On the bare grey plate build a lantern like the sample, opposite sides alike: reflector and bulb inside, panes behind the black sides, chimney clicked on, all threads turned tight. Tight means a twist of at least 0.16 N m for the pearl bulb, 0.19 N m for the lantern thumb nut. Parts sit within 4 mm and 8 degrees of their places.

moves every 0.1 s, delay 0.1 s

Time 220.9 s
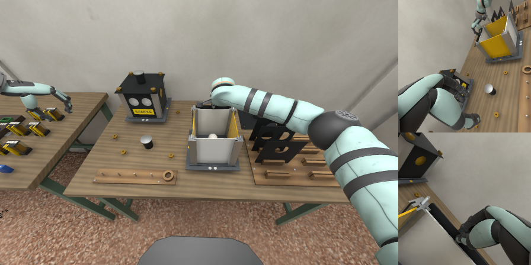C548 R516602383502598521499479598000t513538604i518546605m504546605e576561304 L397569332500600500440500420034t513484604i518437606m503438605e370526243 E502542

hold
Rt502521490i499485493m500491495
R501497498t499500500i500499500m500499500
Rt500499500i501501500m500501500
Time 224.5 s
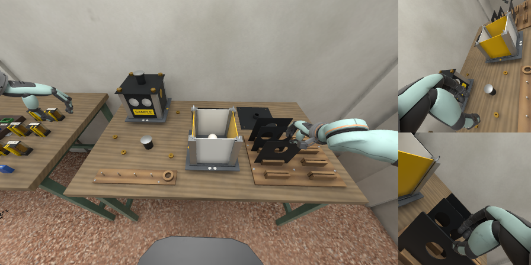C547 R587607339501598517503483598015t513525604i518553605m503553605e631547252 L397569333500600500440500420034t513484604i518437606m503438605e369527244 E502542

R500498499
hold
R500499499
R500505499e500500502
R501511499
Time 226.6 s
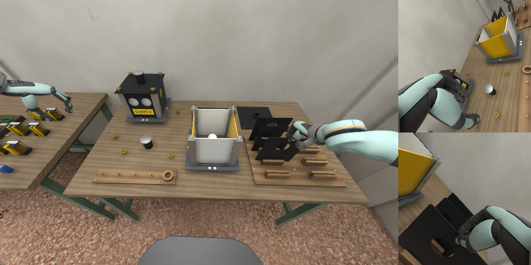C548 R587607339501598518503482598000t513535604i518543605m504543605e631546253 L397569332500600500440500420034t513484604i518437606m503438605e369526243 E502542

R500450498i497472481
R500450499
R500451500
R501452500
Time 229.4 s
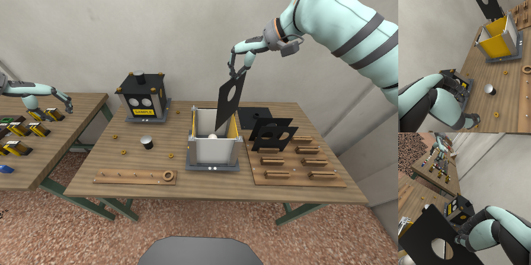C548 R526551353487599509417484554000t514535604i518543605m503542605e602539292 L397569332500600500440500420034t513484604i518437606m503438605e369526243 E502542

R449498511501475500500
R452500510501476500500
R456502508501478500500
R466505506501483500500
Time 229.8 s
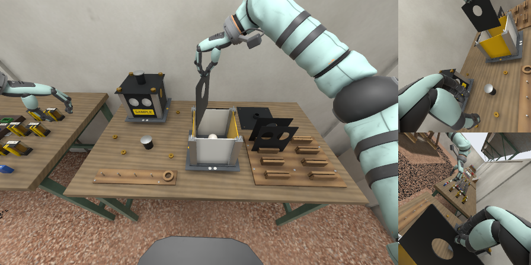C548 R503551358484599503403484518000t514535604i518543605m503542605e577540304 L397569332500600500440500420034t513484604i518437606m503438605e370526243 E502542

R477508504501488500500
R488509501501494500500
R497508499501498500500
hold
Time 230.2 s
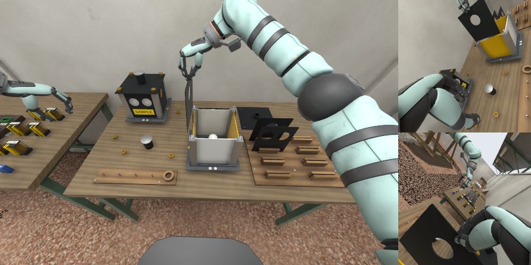C548 R492555360484599500401484498000t514535604i518543605m503542605e561540307 L397570332500600500440500420034t513484604i518437606m503438605e370526243 E502542

R502499499
hold
hold
hold
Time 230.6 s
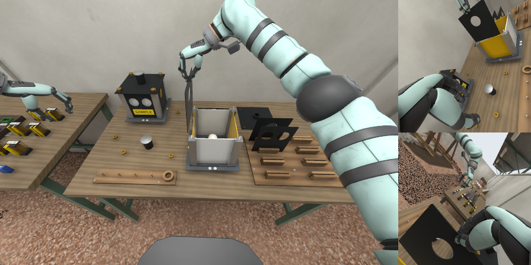C548 R491557360484599500401484498000t514535604i518543605m503542605e560541307 L397569332500600500440500420034t513484604i518437606m503438605e370526243 E502542

hold
R503498497
Rt503538473
hold
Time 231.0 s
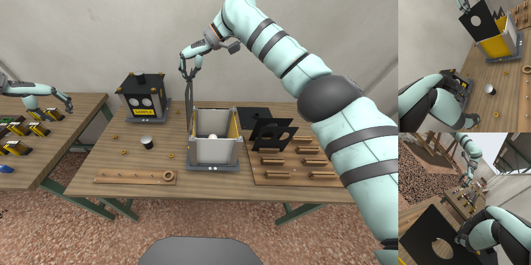C548 R492557360484599500401484498000t514535604i518543605m503542605e561541307 L397569332500600500440500420034t513484604i518437606m503438605e370526243 E502542

hold
hold
R502500497500498500500
R503502496500496500500
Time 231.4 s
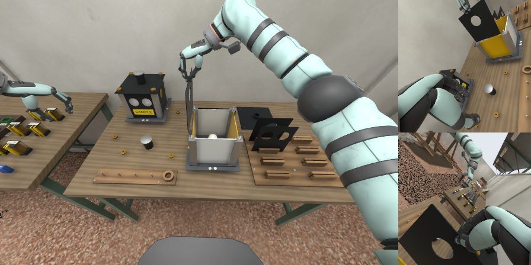C548 R492557360484599500401484498000t514535604i518543605m503542605e561541307 L397569332500600500440500420034t513484604i518437606m503438605e370526243 E502542

R503504496500496500500
R503506496500497500500
R502506496500498500500
R502506497
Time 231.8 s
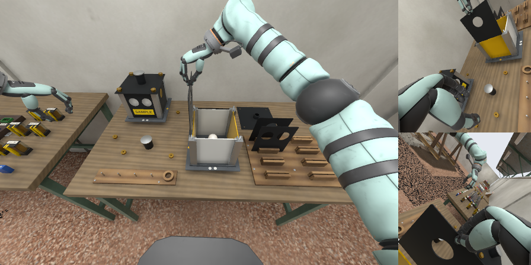C548 R492559359484599499402484493000t514535604i518543605m503542605e561543307 L397569332500600500440500420034t513484604i518437606m503438605e370526243 E502542

R502505498
R501503499
hold
hold
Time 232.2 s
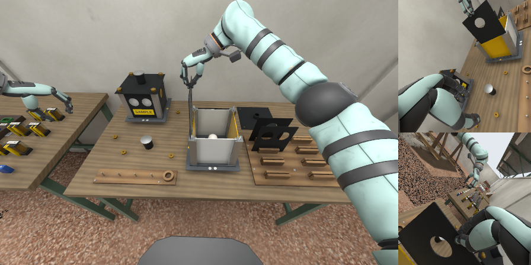C548 R492562359484599499402484492000t514535604i518543605m503542605e561545307 L397569332500600500440500420034t513484604i518437606m503438605e370526243 E502542

hold
R501497499
R501494499500500500500
R500490499499500499500
R499488500
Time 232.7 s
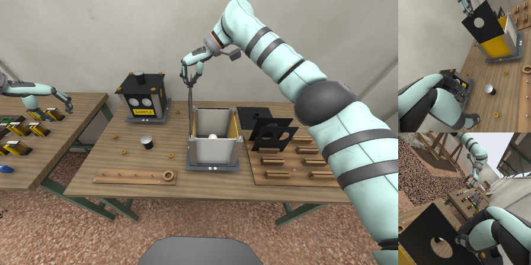C548 R492560359484599498402484492000t514535604i518543605m503542605e561544307 L397569332500600500440500420034t513484604i518437606m503438605e370526243 E502542

R499490500499500499500
R500492499
hold
hold
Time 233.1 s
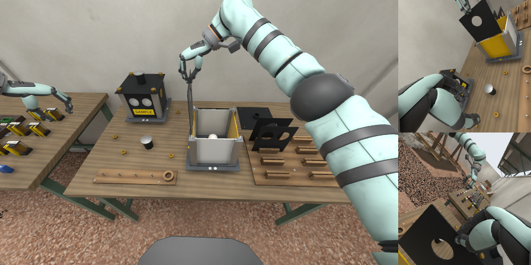C548 R492557360486599497401485492000t514535604i518543605m503542605e557540307 L397569332500600500440500420034t513484604i518437606m503438605e370526243 E502542

hold
R502499499
R502501499
R501503498
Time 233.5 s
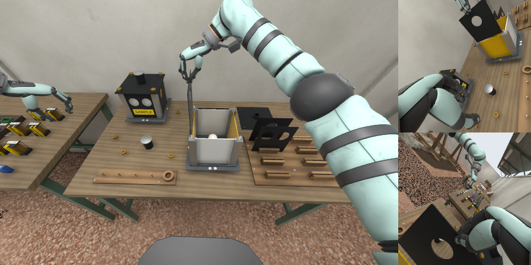C548 R492558360486599497401485492000t514535604i518543605m503542605e556540307 L397569332500600500440500420034t513484604i518437606m503438605e370526243 E502542

R501505498t502538473
R502505498500501500500
R502504498
R502503498
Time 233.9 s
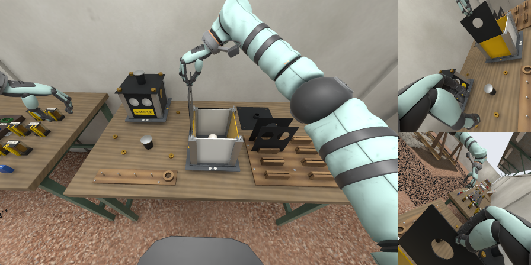C548 R492560360486599497401485493000t513535604i518543605m503542605e558542307 L397569332500600500440500420034t513484604i518437606m503438605e370526243 E502542

R502503498
R501503499
hold
hold
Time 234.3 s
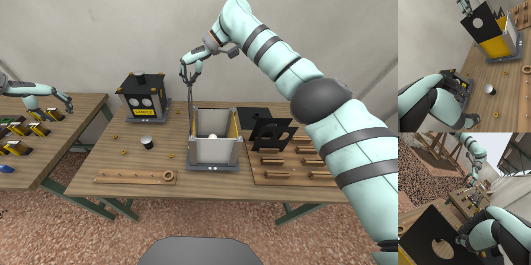C547 R492560360485599497401485493000t513535604i518543605m503542605e558543307 L397569333500600500440500420034t513484604i518437606m503438605e370526244 E502542

hold
R502501499
R501498499
R501494499
R500491498
R500490497
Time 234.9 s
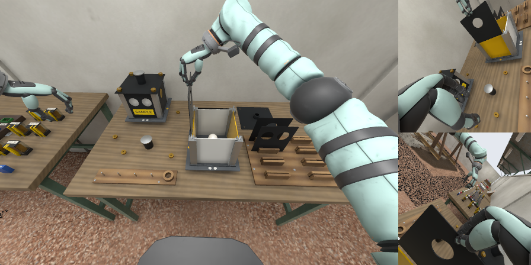C548 R492560360486599497401485493000t513535604i518543605m503542605e557542307 L397570332500600500440500420034t513484604i518437606m503438605e370526243 E502542

R501491497501500500500
hold
hold
hold
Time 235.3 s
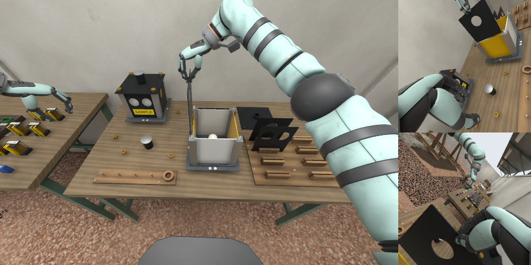C548 R492557360486599497401485493000t513535604i518543605m503542605e557540307 L397569332500600500440500420034t513484604i518437606m503438605e370526243 E502542

hold
hold
R501499497
R501501497i497471480m502484489
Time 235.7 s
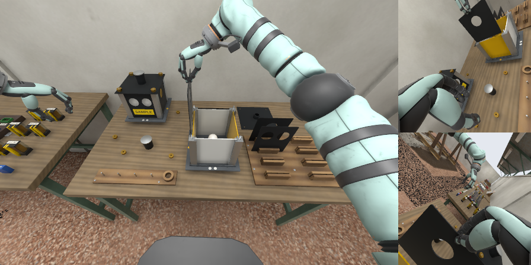C548 R492557360486599497401486493000t513535604i518543605m503542605e557540307 L397569332500600500440500420034t513484604i518437606m503438605e370526243 E502542

R500503498500501500500
R500505498
R501505498
R501505498
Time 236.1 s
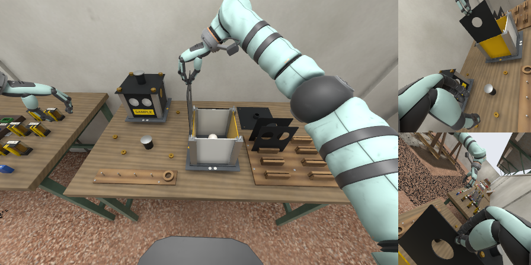C548 R491559360486599497401486494000t513535604i518543605m503542605e557542307 L397569332500600500440500420034t513484604i518437606m503438605e370526243 E502542

R501503498
R501501498
hold
hold
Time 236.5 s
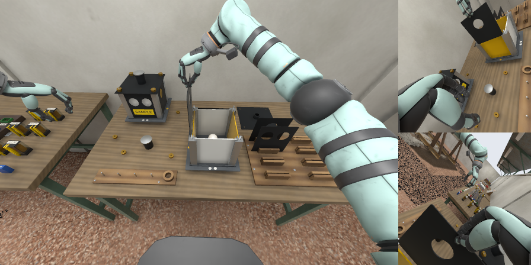C548 R491561360486599497401486494000t513535604i518543605m503542605e558543307 L397569332500600500440500420034t513484604i518437606m503438605e370526243 E502542

hold
R502509498
R502522498e505512501
R502534499
